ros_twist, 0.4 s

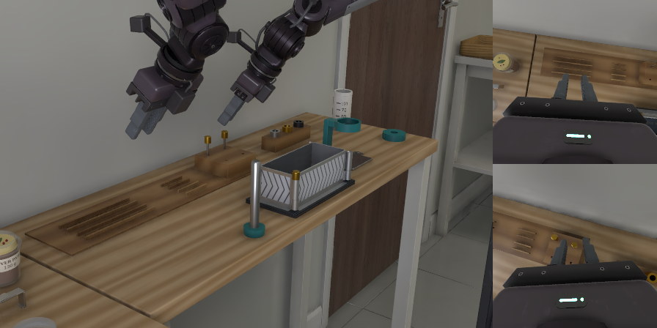R 546 -44 107, 53 20 -83, 35 -94 0, 31. L 444 307 184, 57 3 -82, 5 -100 0, 24. Base. Camera -309 1037 503, 56 -75 -34, -80 -60 2

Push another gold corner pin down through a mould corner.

right_twist: {linear: {x: 0.001, y: 0.000, z: -0.006}, angular: {x: 0.00, y: 0.00, z: 0.00}}
right_gripper: {position: 0.031}
left_twist: {linear: {x: 0.000, y: 0.000, z: 0.000}, angular: {x: 0.00, y: 0.00, z: 0.00}}
left_gripper: {position: 0.024}
cmd_vel: {linear: {x: 0.000, y: 0.000}, angular: {z: 0.000}}
